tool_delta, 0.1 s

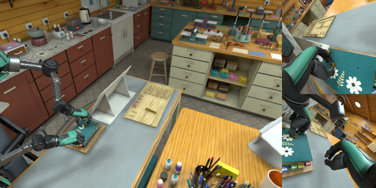R -335 845 643, 36 91 21, 76 -42 50, 3, tips 15 38 124, 23 56 126, 6 56 126, -10 40 66, -21 39 60. L -358 886 816, 1 100 1, -88 1 -48, 30, tips 15 -24 124, 23 -69 125, 6 -69 125, -10 -40 66, -21 -39 59. Base. Camera 977, 1 61 79, 100 -1 0

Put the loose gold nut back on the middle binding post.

R500500500t500499500i500499500m500499500r500500500l500500500 L501501509500500500502t500501500i500499500m500498500r500500501l500500501 B500500500
